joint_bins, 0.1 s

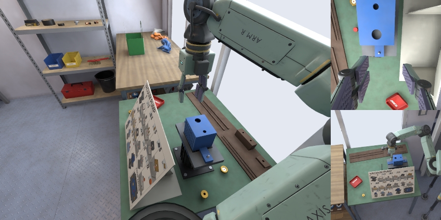R joints 74 116 -64 105 -56 106 28, 616 -84 311, 0 0 -100, -25 97 0, 53. Torso joints 609. Base. Head 0 42. Camera 240 0 586, 74 0 -67, 0 -100 0

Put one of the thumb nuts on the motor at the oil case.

128 128 128 127 128 128 128 95 128 128 128 128 128 128
